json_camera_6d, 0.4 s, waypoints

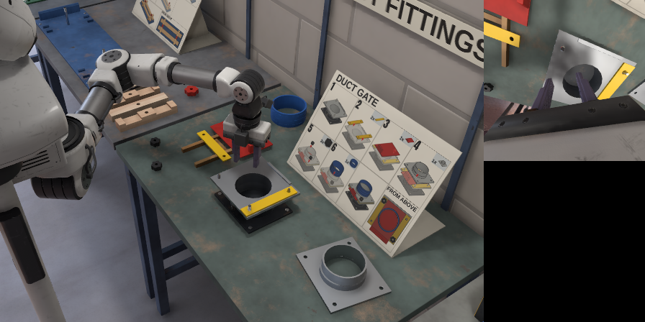R 12 -4 1417, 0 76 65, 92 26 -30, 44. Base. Camera 1030, 1 -76 -65
{"arm": {"position": [0.012, -0.004, 1.417], "rotation": [0.396, -0.596, 0.699, 0.918, 0.261, -0.298], "gripper": 0.044}, "base": [0.000, 0.000, 0.000]}

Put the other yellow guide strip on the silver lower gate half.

{"arm": {"position": [-0.041, -0.065, 1.499], "rotation": [-0.143, -0.644, 0.752, 0.990, -0.090, 0.112], "gripper": 0.044}, "base": [0.000, 0.000, 0.000]}
